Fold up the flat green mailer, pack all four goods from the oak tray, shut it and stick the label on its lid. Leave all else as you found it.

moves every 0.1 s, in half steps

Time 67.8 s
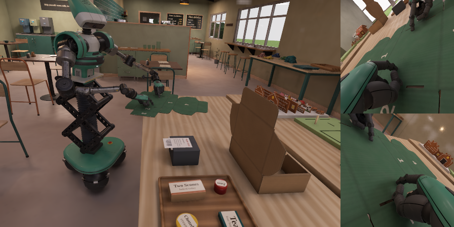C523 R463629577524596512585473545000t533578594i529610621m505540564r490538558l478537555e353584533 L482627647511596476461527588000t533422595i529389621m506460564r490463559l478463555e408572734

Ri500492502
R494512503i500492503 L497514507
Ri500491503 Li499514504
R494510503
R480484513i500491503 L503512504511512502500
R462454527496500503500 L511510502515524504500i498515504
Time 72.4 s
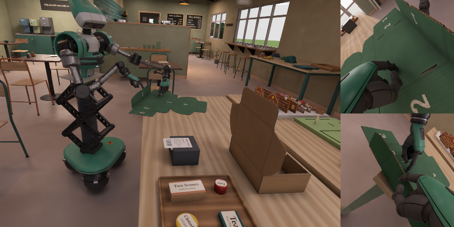C523 R436611623503600492595500532000t533578594i528617618m505540564r490538558l478537555e361601564 L491623648499600497516503599000t533422595i530394623m506460564r490463559l478463555e426564710

R489448484500498500500i500495503 L536450535502488489500i499512503
R532438470502496500500i500493503 L552464554495482481500i499495499
R574456459506488499500i500493503 L558490571490480475500i499487496
R599488451510478496500 L561504575488480474500i499487496
R611510445512472496500 L561512575486480474500i500492497e481506534
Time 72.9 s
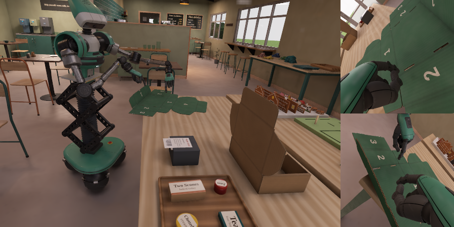C523 R447600616505600496592497540000t533578594i528610621m505540564r490538558l478537555e368597561 L504616662516598493501507600000t533422595i529394622m506460564r490463559l478463555e423563719

R610518443513470494500 L561514575485478472500
R597536450515474491500 L561512577487478472500
R578558459514478488500 L557512574488478474500i500499500
R554580471510484488500 L539508552491486481500
R531592481508488489500 L516504522496494490500
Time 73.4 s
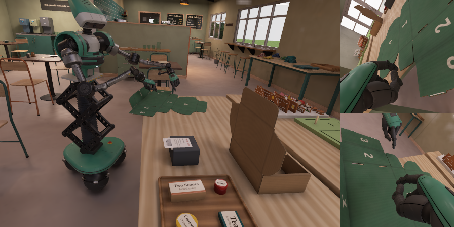C523 R469612604511599509580486558000t533578594i528610622m505540564r490538558l478537555e372594556 L520619680538591486486520597000t533422595i529390621m506460564r490463559l478463555e420566723

R518590487506492489500
R511580490505496491500 L500500498
R506562497503498495500
R502546500
R500528500
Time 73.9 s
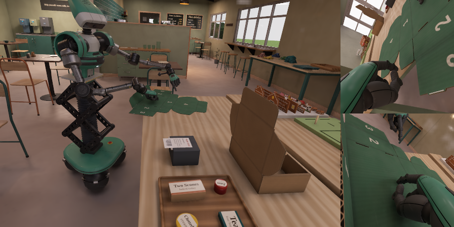C523 R473629602517598514576478561000t533578594i529613620m505540564r490538558l478537555e368596557 L520619680540591486486521597000t533422595i529390621m506460564r490463559l478463555e420566723

Ri500497501
R498518500
hold
Ri500493503
hold
Ri499492503
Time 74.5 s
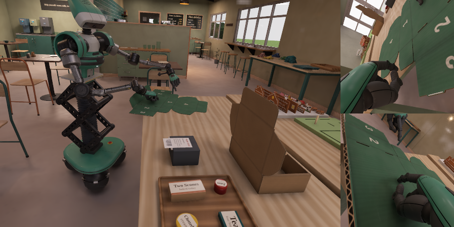C523 R473629602519597515576476560000t533578594i530615619m505540564r490538558l478537555e367596557 L520619680540591486486521597000t533422595i529390621m506460564r490463559l478463555e420566723

L502502502
Ri499491503
Ri499488505
hold
Ri499488505
R498518500
R498520500i499487505
R498522500
Ri499486505
hold
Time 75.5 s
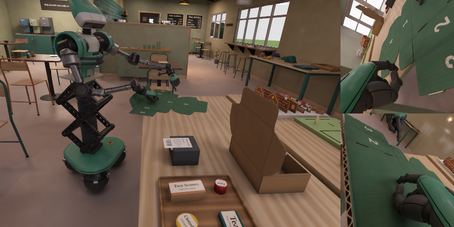C523 R473629603519597516576475560000t533578594i529613620m505540564r490538558l478537555e367596558 L520619680540591486486521597000t533422595i529390621m506460564r490463559l478463555e420566723

Ri498485505
hold
Ri498484505 L504514499
L508544497
Ri498484505 L509566490500502502500
Ri498483505 L508570485500504500500
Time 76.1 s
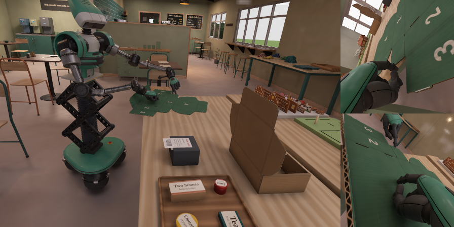C523 R473629603519597516576475560000t533578594i529612621m505540564r490538558l478537555e367596558 L521628679539591486487521597000t533422595i529390621m506460564r490463559l478463555e422567717

L505550479
Ri498483505 L500522476
Ri498482505 L498492476
L496478478
L496470476
